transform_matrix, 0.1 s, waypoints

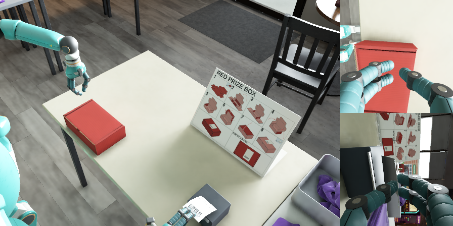R 462 -635 928, 100 0 -8, 8 -1 100, 0, tips 0 -5 145, 12 8 146, -12 8 146. L 528 103 972, -1 -4 -100, 100 2 -1, 7, tips 0 13 146, 12 -12 146, -12 -12 146. Base. Camera 67 -922 1913, 50 49 -72, 71 -70 2
right matrix: 0.003 0.082 0.997 0.462 1.000 -0.010 -0.002 -0.635 0.009 0.997 -0.082 0.928; gripper: 0.000; thumb: 0.000 -0.005 0.145; index: 0.012 0.008 0.146; middle: -0.012 0.008 0.146
left matrix: -0.023 1.000 -0.008 0.528 0.999 0.022 -0.043 0.103 -0.043 -0.008 -0.999 0.972; gripper: 0.007; thumb: 0.000 0.013 0.146; index: 0.012 -0.012 0.146; middle: -0.012 -0.012 0.146
base: 0.000 0.000 0.000

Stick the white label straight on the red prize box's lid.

right matrix: 0.002 0.080 0.997 0.457 1.000 -0.008 -0.001 -0.634 0.008 0.997 -0.080 0.954; thumb: 0.000 0.003 0.142; index: 0.012 0.002 0.144; middle: -0.012 0.002 0.144
left matrix: -0.019 1.000 -0.006 0.528 0.999 0.019 -0.051 0.102 -0.051 -0.007 -0.999 0.972; thumb: 0.000 0.013 0.145
